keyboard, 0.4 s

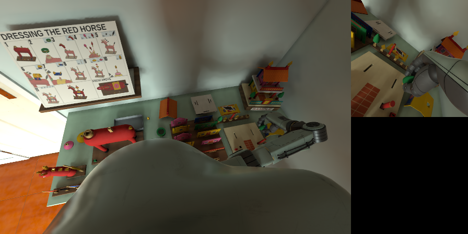R 534 734 347, 0 100 6, -19 -6 98, 21, tips 20 34 148, 30 74 150, 8 74 149, -14 50 69. Base. Head -19 60. Camera 840, 0 87 49, 100 0 0

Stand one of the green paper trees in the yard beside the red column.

> d30 f7 s64 x15 ring 0 2 -1
